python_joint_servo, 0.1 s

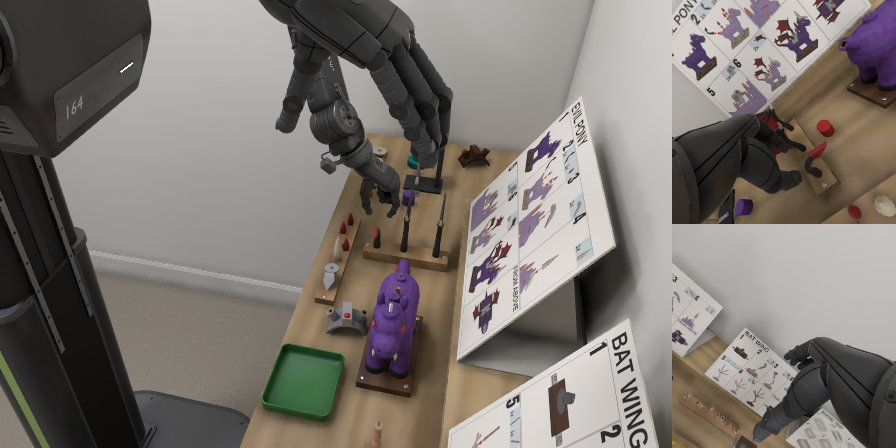R joints -14 134 31 114 106 -55 49, 490 -241 603, 0 0 -100, 100 0 0, 81, tips 13 -10 103, 18 89 104, 3 90 105, -11 90 102, -24 88 86. L joints 64 65 -119 102 0 -35 102, 435 328 111, 0 0 -100, -100 -1 0, 16, tips 13 -19 104, 13 -59 105, 5 -37 62, -8 -34 56, -18 -33 50. Torso joints 881. Base. Camera 555 -587 796, -17 77 -62, 97 23 2
right.servo_j([-0.250, 2.343, 0.540, 1.989, 1.844, -0.954, 0.861])
right.gripper.move(0.081)
right.move_thumb(0.013, -0.010, 0.103)
right.move_index(0.018, 0.089, 0.104)
right.move_middle(0.003, 0.090, 0.105)
right.move_ring(-0.011, 0.090, 0.102)
right.move_little(-0.024, 0.088, 0.086)
left.servo_j([1.110, 1.129, -2.071, 1.775, 0.002, -0.602, 1.784])
left.gripper.move(0.016)
left.move_thumb(0.013, -0.019, 0.104)
left.move_index(0.013, -0.059, 0.105)
left.move_middle(0.005, -0.037, 0.062)
left.move_ring(-0.008, -0.034, 0.056)
left.move_little(-0.018, -0.033, 0.050)
torso.move(0.881)
base.move(0.000, 0.000, 0.000)

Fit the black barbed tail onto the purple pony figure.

left.servo_j([1.112, 1.116, -2.079, 1.764, 0.014, -0.601, 1.770])
left.move_thumb(0.013, -0.019, 0.105)
left.move_index(0.012, -0.060, 0.105)
left.move_ring(-0.008, -0.034, 0.055)
left.move_little(-0.018, -0.033, 0.051)
